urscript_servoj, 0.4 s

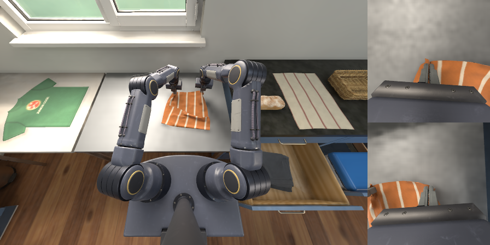R joints -9 64 -6 64 -25 42 27, 664 -134 416, 24 0 -97, -10 -99 -2, 2. L joints -11 81 -4 40 -21 56 15, 688 68 369, 14 0 -99, -10 -99 -1, 3. Torso joints 554. Base. Head 0 62. Camera 39 0 1101, 47 0 -88, 0 -100 0
servoj([-0.1526, 1.1227, -0.0981, 1.1167, -0.4279, 0.7347, 0.4752]) # right
rq_move(251) # right
servoj([-0.1920, 1.4173, -0.0649, 0.6919, -0.3661, 0.9806, 0.2536]) # left
rq_move(248) # left
set_torso([0.554])
set_base([0.000, 0.000, 0.0000])
set_head([-0.0007, 1.0829])

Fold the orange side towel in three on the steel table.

servoj([-0.1632, 1.0895, -0.0950, 1.1431, -0.4277, 0.7451, 0.4695]) # right
rq_move(253) # right
servoj([-0.2371, 1.2675, -0.0908, 0.8869, -0.3805, 0.8931, 0.3140]) # left
rq_move(253) # left
set_base([0.000, 0.000, -0.0001])
set_head([-0.0022, 1.0827])
